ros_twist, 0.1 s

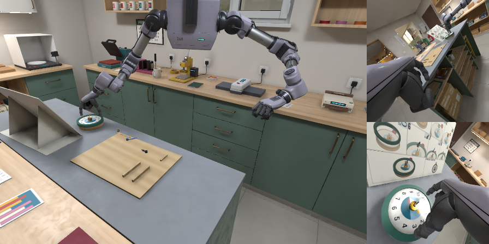R 333 -543 948, 0 0 -100, 18 -98 0, 61, tips 15 -5 124, 25 98 126, 5 43 74, -11 40 66, -27 38 59. L 380 381 1023, 14 -31 -94, -40 85 -34, 10, tips 15 -29 108, 22 -64 109, 5 -44 74, -11 -40 66, -27 -38 59. Base. Camera 1314 148 1453, -88 -13 -46, -16 99 2

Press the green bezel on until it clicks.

right_twist: {linear: {x: 0.000, y: -0.001, z: -0.031}, angular: {x: 0.00, y: 0.00, z: 0.00}}
right_gripper: {position: 0.071}
right_thumb: {thumb_x: 0.000, thumb_y: 0.000, thumb_z: 0.000}
right_index: {index_x: 0.000, index_y: 0.000, index_z: 0.000}
right_middle: {middle_x: 0.000, middle_y: 0.000, middle_z: 0.000}
right_ring: {ring_x: 0.000, ring_y: 0.000, ring_z: 0.000}
right_little: {little_x: 0.000, little_y: 0.000, little_z: 0.000}
left_twist: {linear: {x: 0.000, y: 0.000, z: 0.000}, angular: {x: 0.00, y: 0.00, z: 0.00}}
left_gripper: {position: 0.010}
left_thumb: {thumb_x: 0.000, thumb_y: 0.000, thumb_z: 0.000}
left_index: {index_x: 0.000, index_y: 0.000, index_z: 0.000}
left_middle: {middle_x: 0.000, middle_y: 0.000, middle_z: 0.000}
left_ring: {ring_x: 0.000, ring_y: 0.000, ring_z: 0.000}
left_little: {little_x: 0.000, little_y: 0.000, little_z: 0.000}
cmd_vel: {linear: {x: 0.000, y: 0.000}, angular: {z: 0.00}}
